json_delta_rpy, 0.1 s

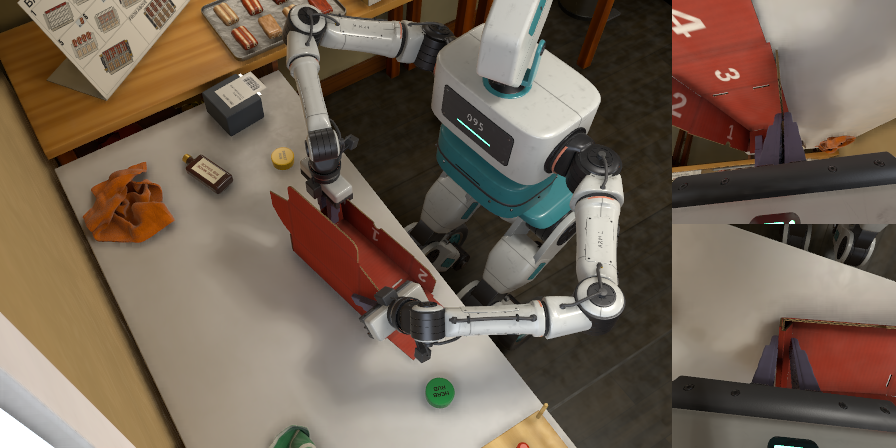R 446 -136 40, -1 0 -100, -1 100 0, 18. L 539 91 76, 2 -72 -69, 100 3 0, 3. Base. Camera 959 613 1388, -32 -45 -84, -78 62 -3

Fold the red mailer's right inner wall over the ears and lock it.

{"right": {"position": {"x": -0.3, "y": -0.3, "z": 0.2}, "rotation": {"roll": 0.1, "pitch": 0.0, "yaw": -0.2}, "grip": 0.08}, "left": {"grip": 0.00}}
